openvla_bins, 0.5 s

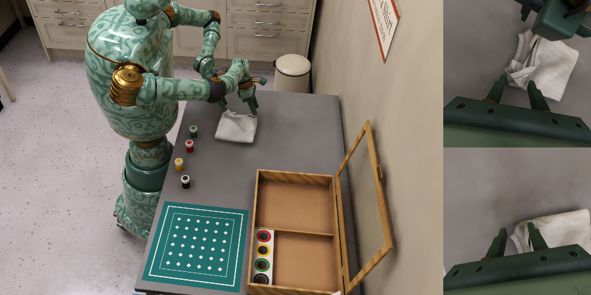R 149 -173 1839, 35 76 54, -18 62 -76, 44. L 11 -190 1854, 42 77 48, -5 55 -83, 46. Base. Camera 1261, -1 -69 -72

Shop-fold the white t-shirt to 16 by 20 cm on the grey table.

128 132 125 126 128 128 108 128 128 129 130 127 127 106 128 128 128
